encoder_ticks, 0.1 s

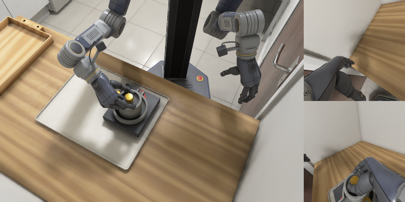R joints 41 37 -22 75 67 -88 -4, 546 -229 120, -14 72 -68, 98 19 0, 20, tips 15 21 125, 15 70 126, 7 43 75, -10 40 66, -22 39 59. L joints -39 36 31 101 -33 -108 28, 488 120 114, -15 -18 -97, -82 -52 23, 96, tips 15 11 123, 21 -104 125, 4 -104 126, -13 -105 122, -28 -103 103. Torso joints 643. Base. Camera 965 -160 834, -50 0 -87, -1 100 1
2513,2471,1800,2902,2815,1046,2003,20,15,21,125,15,70,126,7,43,75,-10,40,66,-22,39,59,1599,2462,2396,3193,1672,821,2362,96,15,11,123,21,-104,125,4,-104,126,-13,-105,122,-28,-103,103,643,0,0,2048

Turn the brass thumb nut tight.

2530,2433,1801,2959,2806,1029,2014,19,15,24,124,15,70,126,7,44,75,-10,40,66,-21,39,59,1598,2462,2396,3194,1671,820,2362,96,15,10,124,21,-104,125,4,-104,126,-13,-104,122,-28,-103,103,643,0,0,2048
